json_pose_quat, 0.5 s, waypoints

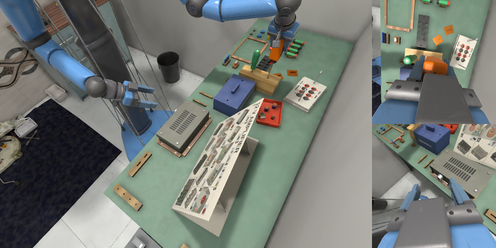R 290 -75 157, 52 64 -57, 77 -63 0, 76. L 630 387 247, 0 39 -92, 100 -2 0, 46. Base. Camera 785 -396 780, -39 39 -83, 80 59 -9
{"right": {"position": [0.290, -0.075, 0.157], "rotation": [0.199, -0.801, -0.379, -0.418], "gripper": 0.076}, "left": {"position": [0.630, 0.387, 0.247], "rotation": [0.141, -0.701, -0.685, -0.141], "gripper": 0.046}, "base": [0.000, 0.000, 0.000]}

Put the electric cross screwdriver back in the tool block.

{"right": {"position": [0.290, -0.076, 0.157]}, "left": {"position": [0.629, 0.386, 0.236], "rotation": [0.140, -0.701, -0.685, -0.141], "gripper": 0.037}}
